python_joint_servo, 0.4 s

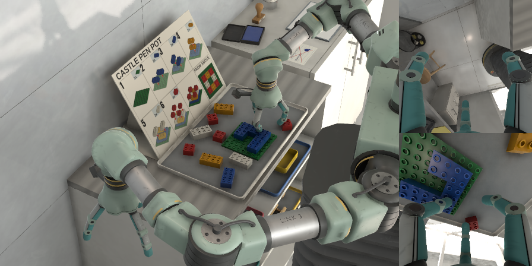R joints 94 65 -119 115 -127 83 -47, 395 -375 847, -2 -9 -100, -24 -97 9, 67, tips 0 -37 144, 38 22 146, -38 22 146. L joints 99 47 -87 82 -129 124 -98, 550 331 1058, 0 0 -100, 0 -100 0, 142, tips 0 82 147, 71 -41 147, -71 -41 147. Torso joints 379. Base. Camera 88 1199 2171, 24 -72 -65, -95 -31 0
right.servo_j([1.636, 1.132, -2.083, 2.009, -2.211, 1.457, -0.821])
right.gripper.move(0.067)
right.move_thumb(0.000, -0.037, 0.144)
right.move_index(0.038, 0.022, 0.146)
right.move_middle(-0.038, 0.022, 0.146)
left.servo_j([1.724, 0.818, -1.524, 1.423, -2.245, 2.166, -1.711])
left.gripper.move(0.142)
left.move_thumb(0.000, 0.082, 0.147)
left.move_index(0.071, -0.041, 0.147)
left.move_middle(-0.071, -0.041, 0.147)
torso.move(0.379)
base.move(0.000, 0.000, 0.000)

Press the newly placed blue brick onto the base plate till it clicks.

right.servo_j([1.626, 1.112, -2.099, 1.993, -2.229, 1.470, -0.811])
right.gripper.move(0.077)
right.move_thumb(0.000, -0.052, 0.148)
left.servo_j([1.726, 0.811, -1.526, 1.414, -2.245, 2.167, -1.715])
